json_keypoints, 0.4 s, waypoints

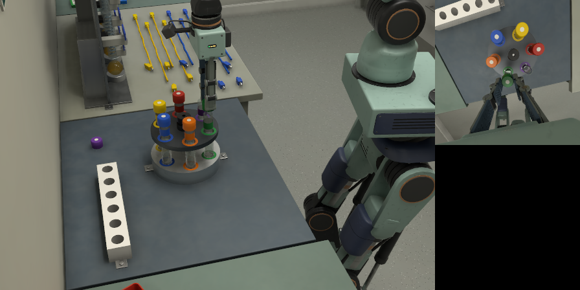R 457 67 209, 0 0 -100, 23 -97 0, 29. Camera 463 1125 853, -2 -80 -59, -100 3 -1
{"arm": {"points": [457.1, 66.7, 329.3, 451.1, 90.9, 209.4, 462.3, 43.1, 209.2]}}

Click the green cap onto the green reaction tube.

{"arm": {"points": [458.2, 64.4, 320.4, 455.5, 74.5, 200.4, 460.1, 55.0, 200.3]}}
